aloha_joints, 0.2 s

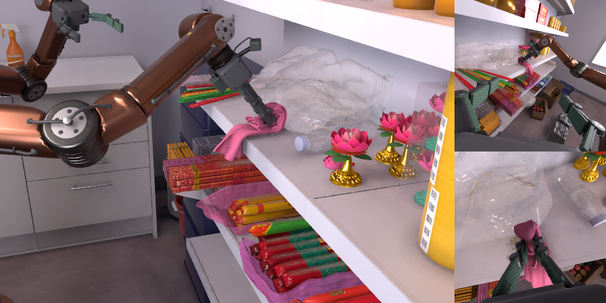R joints 78 42 -24 60 -133 85 17, 857 -250 1120, 62 1 -78, 1 -100 -1, 12. L joints 41 54 15 116 -81 76 -14, 514 176 1264, 50 -81 -30, -86 -50 -7, 138. Torso joints 359. Camera 412 -1279 1491, 29 87 -39, 95 -31 1
[0.716, 0.946, 0.256, 2.021, -1.420, 1.326, -0.246, 1.00, 1.364, 0.741, -0.426, 1.051, -2.326, 1.478, 0.300, 0.09, 0.359]

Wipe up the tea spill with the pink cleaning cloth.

[0.718, 0.946, 0.255, 2.020, -1.421, 1.326, -0.245, 1.00, 1.337, 0.760, -0.428, 1.103, -2.319, 1.498, 0.323, 0.05, 0.359]
